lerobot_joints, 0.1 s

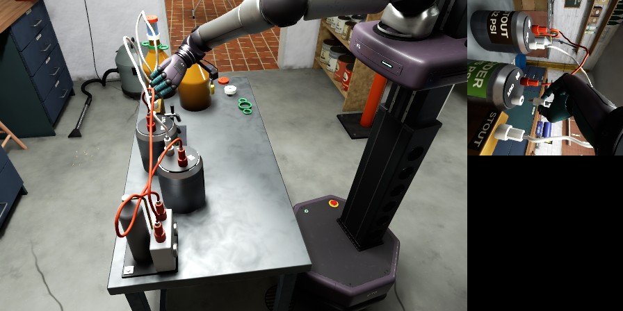R joints 0 90 -60 70 -35 -87 0, 717 -190 242, 81 -11 -58, 23 96 13, 5, tips 15 33 124, 17 60 125, 7 46 63, -10 44 55, -22 42 50. Torso joints 895. Base. Camera 754 671 726, -24 -72 -65, -95 32 0
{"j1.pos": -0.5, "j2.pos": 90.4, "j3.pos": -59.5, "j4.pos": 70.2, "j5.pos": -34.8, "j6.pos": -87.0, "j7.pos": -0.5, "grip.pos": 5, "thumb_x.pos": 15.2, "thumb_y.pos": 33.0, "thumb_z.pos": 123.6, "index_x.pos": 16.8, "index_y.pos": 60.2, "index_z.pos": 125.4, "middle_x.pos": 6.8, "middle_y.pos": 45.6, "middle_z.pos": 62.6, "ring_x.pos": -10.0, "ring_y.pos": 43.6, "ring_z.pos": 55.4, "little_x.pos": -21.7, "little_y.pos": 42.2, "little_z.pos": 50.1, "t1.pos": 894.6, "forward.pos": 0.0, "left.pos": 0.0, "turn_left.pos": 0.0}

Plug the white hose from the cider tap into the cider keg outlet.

{"j1.pos": -0.6, "j2.pos": 91.2, "j3.pos": -64.0, "j4.pos": 66.3, "j5.pos": -40.3, "j6.pos": -85.8, "j7.pos": 0.7, "grip.pos": 0, "thumb_x.pos": 16.7, "thumb_y.pos": 47.6, "thumb_z.pos": 118.8, "index_x.pos": 18.7, "index_y.pos": 44.6, "index_z.pos": 119.1, "middle_x.pos": 6.8, "middle_y.pos": 45.7, "middle_z.pos": 62.7, "ring_x.pos": -10.2, "ring_y.pos": 43.7, "ring_z.pos": 55.3, "little_x.pos": -22.0, "little_y.pos": 42.2, "little_z.pos": 49.8, "t1.pos": 894.6, "forward.pos": 0.0, "left.pos": 0.0, "turn_left.pos": 0.0}
